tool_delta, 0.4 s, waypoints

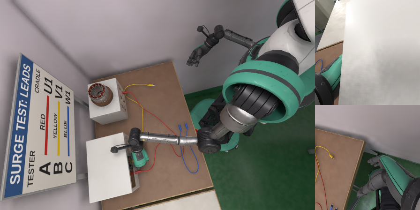R 150 808 569, -42 51 -76, -30 71 64, 96, tips 15 -12 123, 21 106 124, 4 106 125, -13 107 122, -28 104 102. L -194 871 8, -30 95 2, -39 -14 91, 0, tips 14 -36 105, 19 -57 108, 7 -45 63, -10 -43 55, -22 -42 50. Base. Camera 1751, -8 93 35, 100 9 0

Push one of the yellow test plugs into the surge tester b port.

R501501501500500500500 L496499499500500500500t506480487i505521485m500500500r500500500l500500500 B500501500
